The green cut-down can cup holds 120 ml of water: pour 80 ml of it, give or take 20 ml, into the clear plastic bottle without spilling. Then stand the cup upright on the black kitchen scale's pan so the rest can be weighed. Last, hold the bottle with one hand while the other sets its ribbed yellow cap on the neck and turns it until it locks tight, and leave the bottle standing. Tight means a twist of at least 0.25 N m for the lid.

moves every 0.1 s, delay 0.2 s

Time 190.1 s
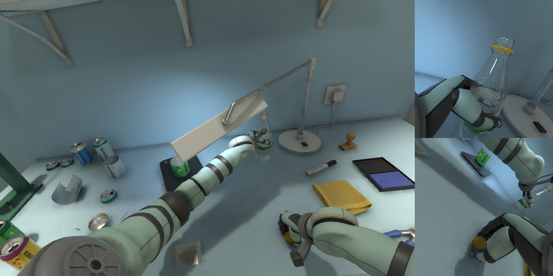C534 R536636326500600500471500596025t513517605i517554605m503555605e585576245 L540615416581550532537500407058t513495605i517420607m503428606e461599327

hold
hold
hold
hold
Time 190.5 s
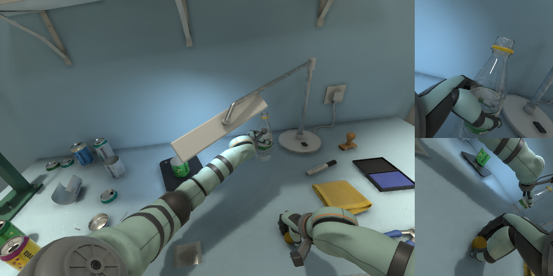C534 R536636326500600500471500596025t513517605i517554605m503555605e585576245 L541615416581550532537500407058t513495605i517420607m503428606e461599327

hold
hold
hold
hold
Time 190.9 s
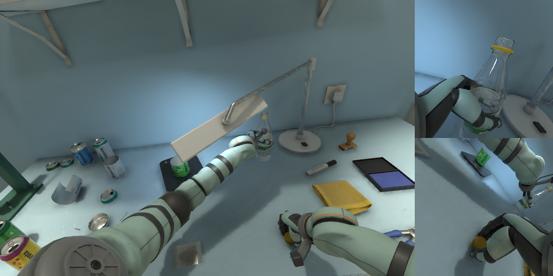C534 R536636326500600500471500596025t513517605i517554605m503555605e585576245 L541615416581550532537500407058t513495605i517420607m503428606e461599327

hold
hold
hold
L500499499
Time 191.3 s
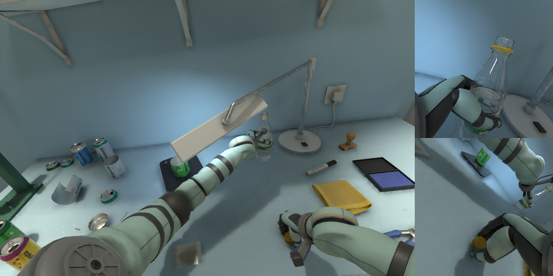C534 R536636326500600500471500596025t513517605i517554605m503555605e585576245 L541615416581550532537500407058t513495605i517420607m503428606e461599327

hold
L500498499
hold
Rt501513497i500493498m501495497
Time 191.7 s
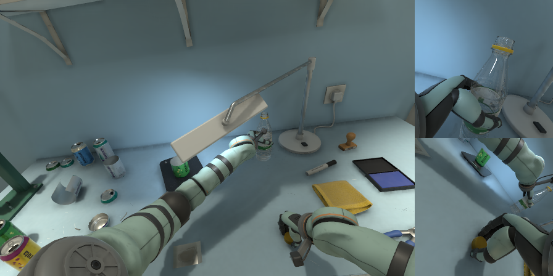C534 R536636326500600500471500596025t513517605i517554605m503555605e585576245 L541615416581550532537500407058t513495605i517421607m503428606e461599327

hold
hold
hold
hold
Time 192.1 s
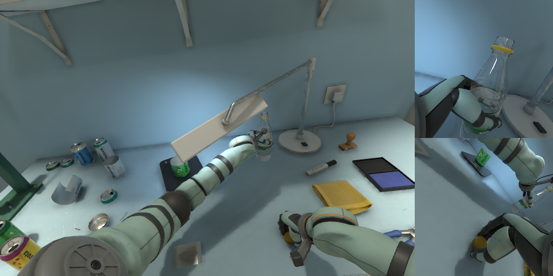C534 R536636326500600500471500596025t513517605i518554605m504555604e585576245 L541615416581550532537500407058t513495605i517420607m503428606e461599327

hold
hold
Lt499493500i500501500m500507499
hold
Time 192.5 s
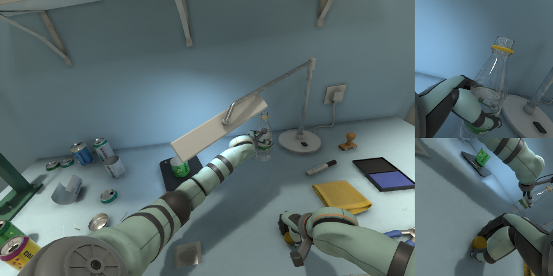C534 R536636326500600500471500596025t513517605i518554605m504555604e585576244 L540615416581550532537500407058t513495605i517420607m503428606e461599327

hold
hold
Li500502500
hold
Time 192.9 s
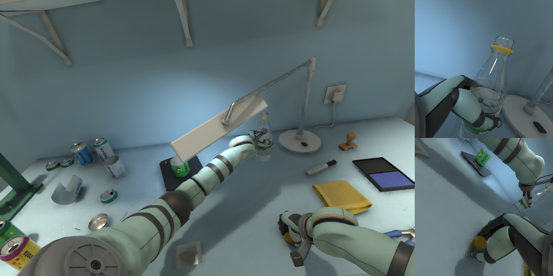C534 R536636326500600500471500596025t513517605i518554605m504555604e585576244 L540615416581550532537500407057t513494605i517421607m503428606e461599327

hold
hold
hold
hold
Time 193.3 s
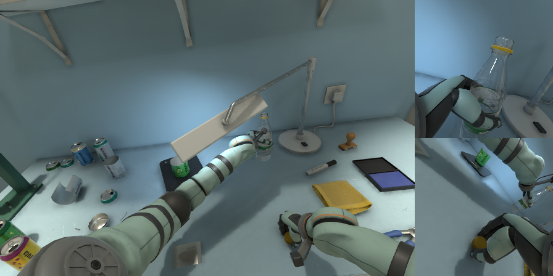C534 R536636326500600500471500596025t513517605i518554605m504555604e585576244 L540615416581550532537500407056t513494605i517423607m503428606e461599327

hold
hold
hold
hold
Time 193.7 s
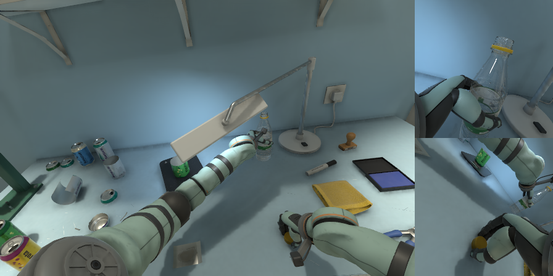C534 R536636326500600500471500596025t513517605i518554605m504555604e585576244 L540615416581550532537500407056t513494605i517423607m503428606e461599327

hold
hold
hold
hold
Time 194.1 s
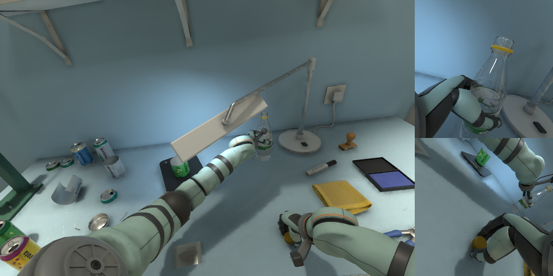C534 R536636326500600500471500596025t513517605i518554605m504555604e585576244 L540615416581550532537500407056t513494605i517423607m503428606e461599327

hold
hold
hold
hold
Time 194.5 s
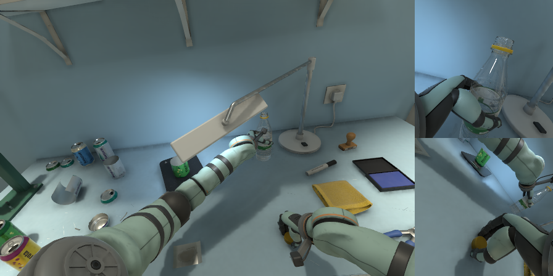C534 R536636326500600500471500596025t513517605i518554605m504555604e585576244 L540615416581550532537500407056t513494605i517423607m503428606e461599327

Rt502513498m500496499
hold
hold
hold
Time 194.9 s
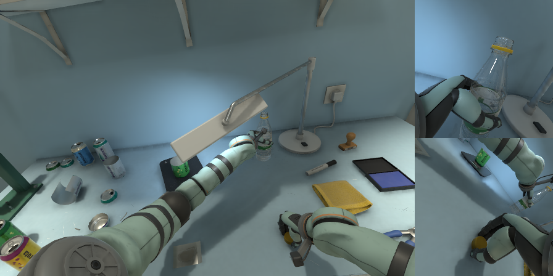C534 R536636326500600500471500596025t513517605i518554605m504555605e585576244 L540615416581550532537500407056t513494605i517423607m503428606e461599327

hold
Lt498493499
hold
hold
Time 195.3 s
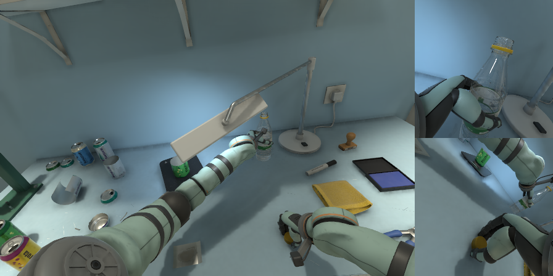C534 R536636326500600500471500596025t513517605i518554605m504555605e585576245 L540615416581550532537500407056t513494605i517423607m503428606e461599327

Lt499492500i500502500m501509499
hold
hold
hold
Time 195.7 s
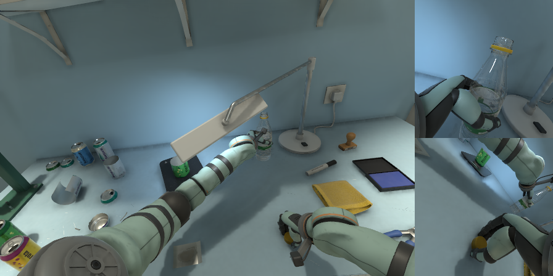C534 R536636326500600500471500596025t513517605i518554605m504555605e585576245 L540615416581550532537500407055t512494604i517424607m504429606e461599328

hold
hold
hold
hold
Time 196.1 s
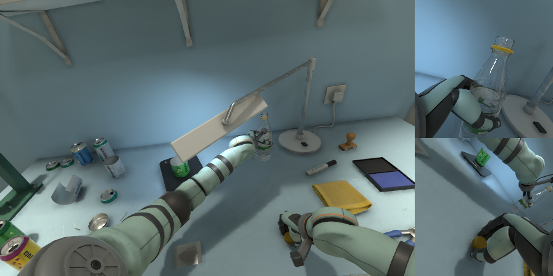C534 R536636326500600500471500596025t513517605i518554605m504555605e585576245 L540615416581550532537500407055t512494604i517425607m504429606e461599327

hold
Lt501491500m500509499
hold
hold
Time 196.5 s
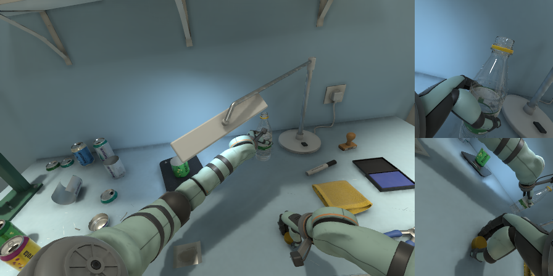C534 R536636326500600500471500596025t513517605i518554605m504555605e585576245 L540615416581550532537500407055t512494604i517425607m504429606e461599327

hold
hold
hold
hold
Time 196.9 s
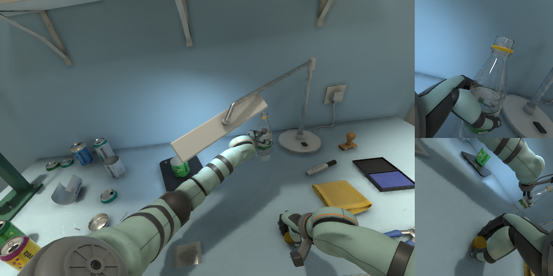C534 R536636326500600500471500596025t513517605i518554605m504555605e585576244 L540615416581550532537500407055t513494604i517425607m504429606e461599327

hold
hold
hold
hold
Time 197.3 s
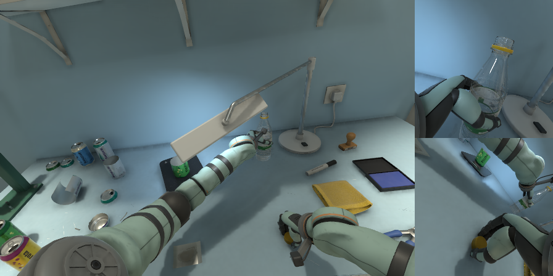C534 R536636326500600500471500596025t513517605i518554605m504555605e585576244 L540615416581550532537500407055t513494604i517425607m504429606e461599327

hold
hold
hold
hold
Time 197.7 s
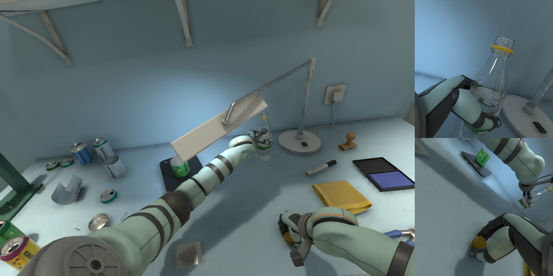C534 R536636326500600500471500596025t513517605i518554605m504555605e585576244 L540615416581550532537500407055t513494604i517425607m504429606e461599327

hold
hold
hold
hold
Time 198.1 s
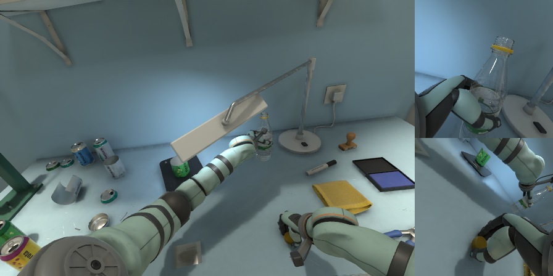C534 R536636326500600500471500596025t513517605i518554605m504555605e585576244 L540615416581550532537500407055t513494604i517425607m504429606e461599327

Rt503513497i499494499m500495498
hold
hold
hold
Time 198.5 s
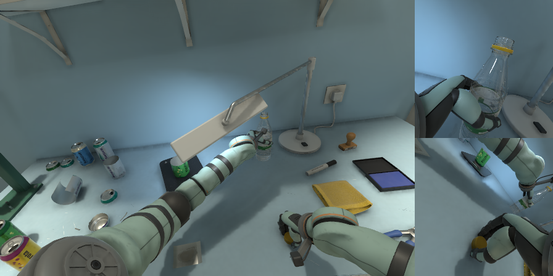C534 R536636326500600500471500596024t513517605i518554605m504555605e585576244 L540615416581550532537500407055t513494604i517425607m504429606e461599327

hold
hold
Rt500513498
hold
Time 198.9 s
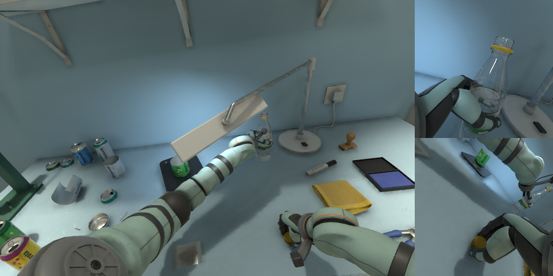C534 R536636326500600500471500596024t515517605i517553606m503555604e585576244 L540615416581550532537500407055t513494604i517425607m504429606e461599328

hold
Lt502491500m499509499
Rt499513497
hold
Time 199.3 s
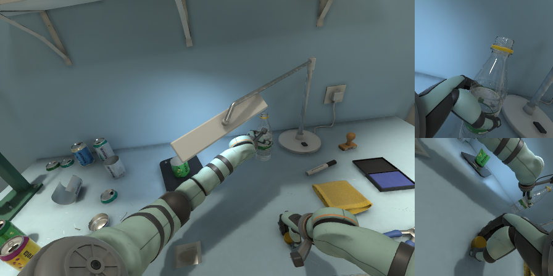C534 R536636326500600500471500596024t515517605i517554606m503555604e585576244 L541615416581550532537500407055t513494604i517425607m504429606e461599328

hold
hold
Lt499491500i500501500m501509498
hold
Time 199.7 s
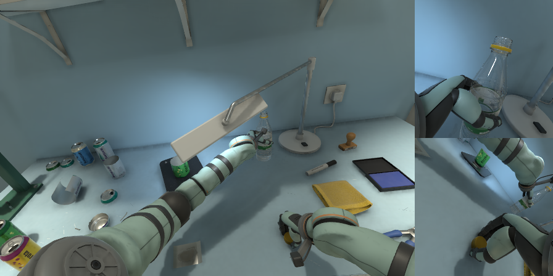C534 R536636326500600500471500596024t514517605i517553606m503555604e585576244 L541615416581550532537500407054t515494605i517425607m503429606e461599328

hold
hold
hold
Rt498513497i500494498m500496499 Lt498491500
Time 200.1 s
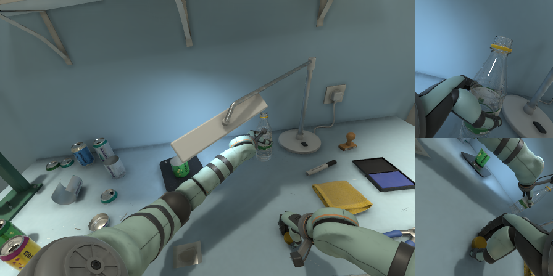C534 R536636326500600500471500596024t514517605i517553606m503555604e585576244 L541615416581550532537500407054t514494605i517426607m503429606e461599328

hold
hold
hold
R501492498 L501494497500501500500
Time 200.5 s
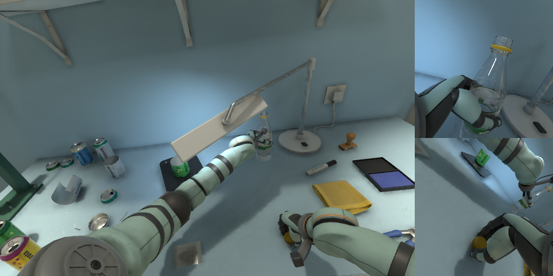C534 R536636326500600500471500596024t513517604i518554605m503555605e585576244 L541615416581550532537500407054t514494605i517426607m503429606e461599328

R502482497500498500500 L503490493500502500500e497496503
R504469496500495500500t501511498i500495499 L507485484500505500500
R507461493500493500500t501509498 L509482474500508500500
R511460490500490500500t501510498 L510487464500510500500
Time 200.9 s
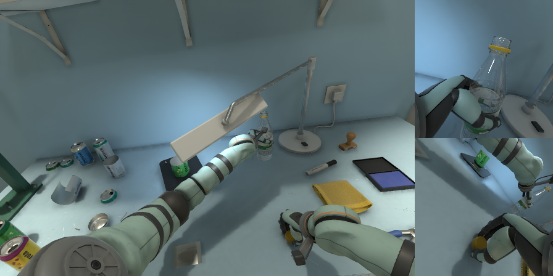C534 R537631325500600500469500595025t511518604i518554605m503555605e588571244 L542613414581550530535500406054t513494605i517426607m503429606e459599328

R514462489500488500500t501511498i499494498 L511494458500512500500
R516465489500486500500t501512498i499493498 L512498455500514500500
R518467488499486500500t501513498m501495498 L512498455500514500500e485504497
R518468488499486500500 L511498455500513500500e487502498
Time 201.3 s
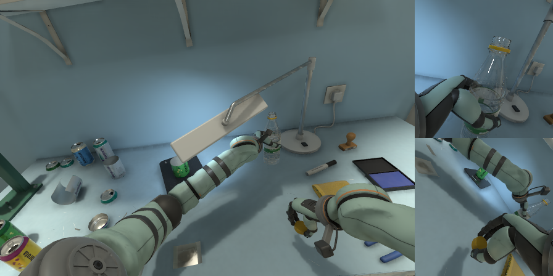C534 R541617322500600500457500590025t512517604i518554606m503555605e593564241 L546609400584550519522500403054t513494605i517426607m503429606e455601326

R518467488500485501500 L512498454500514500500e489502498
R518467488500485501500t502513497 L512498454500514500500e492502498
R518468487500486500500 L512499455500514500500e494501499
R518468488500486500500 L512499455500514500500e495500499
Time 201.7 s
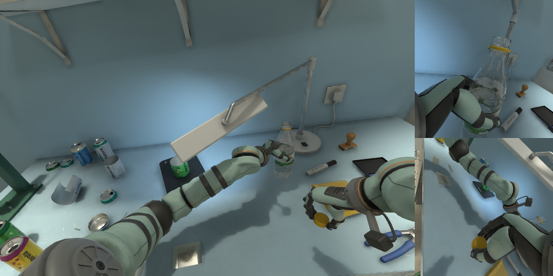C534 R550601317500600500436499577025t512517605i518554606m504555605e600556235 L552609378587550500500500400054t513494605i517426607m503429606e448604324

R517468489499486500500 L512498455500514500500e497500500
R516470490499486500500 L512498455500513500500
R515471492500486500500 L512498455500513500500
R512473495500486500500 L512498455500514500500
